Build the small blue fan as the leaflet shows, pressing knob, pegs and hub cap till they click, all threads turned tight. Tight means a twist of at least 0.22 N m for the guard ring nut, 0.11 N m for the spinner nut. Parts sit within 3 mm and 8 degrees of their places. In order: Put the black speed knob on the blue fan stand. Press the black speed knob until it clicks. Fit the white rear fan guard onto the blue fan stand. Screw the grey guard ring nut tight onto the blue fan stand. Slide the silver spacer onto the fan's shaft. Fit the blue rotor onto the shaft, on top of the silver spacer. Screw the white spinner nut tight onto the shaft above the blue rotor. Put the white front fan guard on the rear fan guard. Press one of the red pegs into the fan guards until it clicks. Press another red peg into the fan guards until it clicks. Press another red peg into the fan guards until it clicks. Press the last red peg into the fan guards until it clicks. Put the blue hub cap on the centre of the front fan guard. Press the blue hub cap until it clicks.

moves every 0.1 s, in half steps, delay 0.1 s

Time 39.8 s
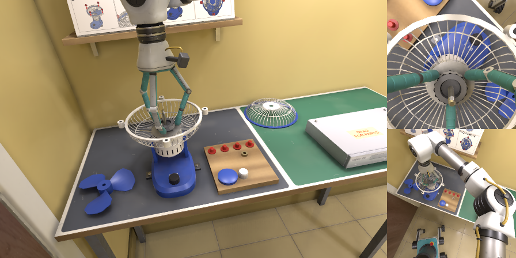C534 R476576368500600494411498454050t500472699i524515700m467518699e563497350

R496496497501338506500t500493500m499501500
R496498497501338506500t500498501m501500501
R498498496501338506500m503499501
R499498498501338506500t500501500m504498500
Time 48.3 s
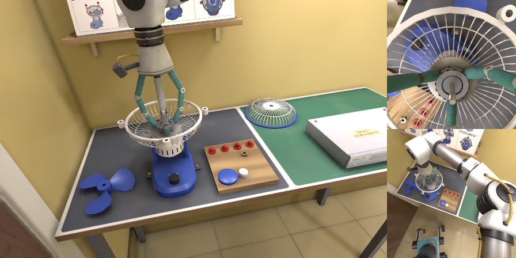C534 R475577369500600500491500600043t500473699i525513699m476514699e562491351

R501496497500662500500i478491494m521487493
R502496499500662500500
R502496499500662500500
R502496499499662498500
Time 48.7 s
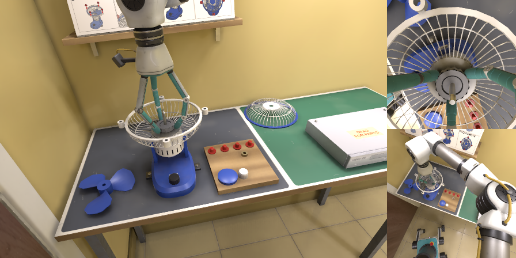C534 R475577369500600500563500577043t500473699i525513699m476514699e562492351

R504496498499662498500
R503498496501662497500
R503496496501662497500
R503496496502662499500
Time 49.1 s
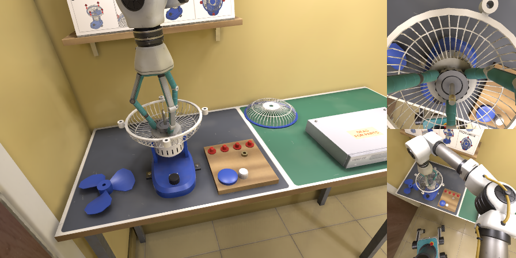C534 R475577369500600500599500489043t500473699i525513699m475514699e562494351

R503496496500662500500i478492494
R503496496500662500500
R502496495500662500500
R502496495499662498500
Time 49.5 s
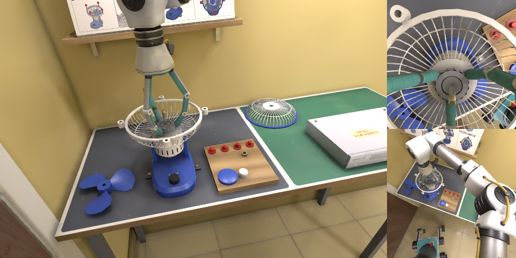C534 R475577369500600500554500416043t500473699i524514699m475513699e562495351

R502496495499662498500
R502496495499662498500
R502496495500662500500
R499496494502662499500e497504499
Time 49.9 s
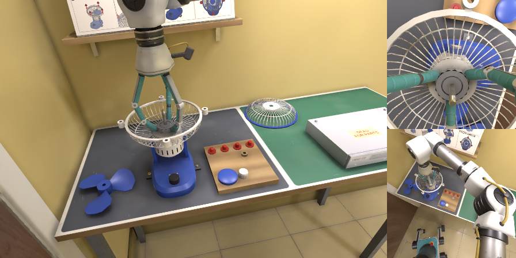C534 R476577369500600499469499405043t500473699i524514699m475513699e562497351

R499498494502662499500
R499498494500662500500
R500498496500654500500t500512497i484493495m517491495
R500498496500612500500t500504499i494498499m505497499
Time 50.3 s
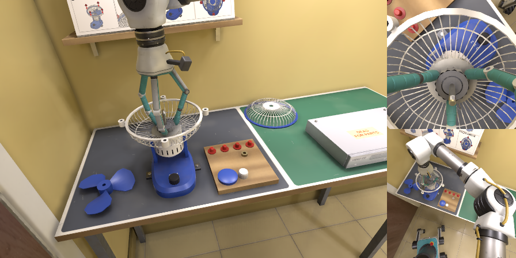C534 R476578369500600500407499463043t500473699i525514699m475514699e563498350

R498498496499554498500t500499500i500501500m499500500
R498498496499474498500t500499500i500501500m498500500
R498498496500410500500t500498500i501502500m498500500
R499498498500366500500t500498500i502502500m498501500
